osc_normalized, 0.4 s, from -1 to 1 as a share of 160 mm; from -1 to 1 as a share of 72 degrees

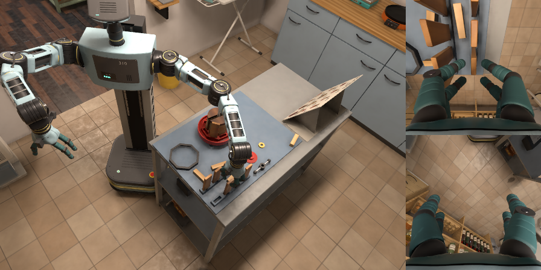R 554 -133 341, 0 0 -100, 0 100 0, 112, tips 19 -66 131, 19 66 131, -19 66 131, -19 -66 131. L 506 564 167, 0 0 -100, 71 71 0, 26, tips 19 21 131, 19 -21 131, -19 -21 131, -19 21 131. Base. Camera 1123 372 1285, -60 4 -80, -6 99 9

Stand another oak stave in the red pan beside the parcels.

[0.000, 0.000, 0.000, 0.000, 0.000, 0.000, -1.00, 0.000, 0.000, 0.000, 0.000, 0.000, 0.000, 0.000, 0.000, 0.000, 0.000, 0.000, 0.000, 0.006, 0.003, -0.102, 0.000, 0.000, 0.000, 0.53, 0.000, 0.000, 0.000, 0.000, 0.000, 0.000, 0.000, 0.000, 0.000, 0.000, 0.000, 0.000, 0.000, 0.000, 0.000]
